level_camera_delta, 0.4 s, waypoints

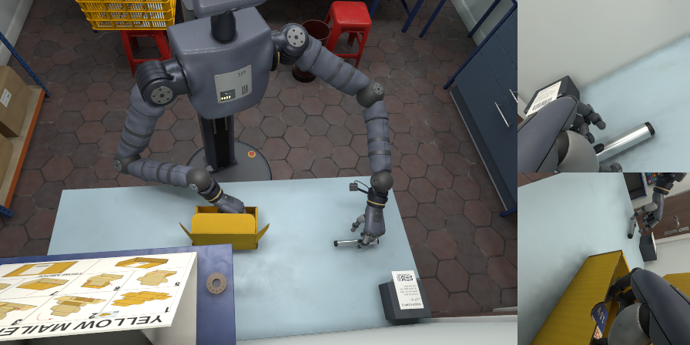R -30 1030 325, 1 87 -50, 100 0 1, 34, tips 15 12 124, 15 78 126, 6 45 62, -10 43 56, -22 41 51. L 411 1031 279, -24 94 -25, -7 24 97, 33, tips 15 -14 124, 15 -80 126, 6 -43 74, -10 -40 66, -21 -39 59. Base. Camera 1071, 5 89 46, 100 -6 0

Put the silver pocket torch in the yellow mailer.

R479440501504503498511t500494500i500509500m500498507r500499504l500499503 L495521494500501500489t500494500i500510500m500500500r500500500l500500499 B500500500
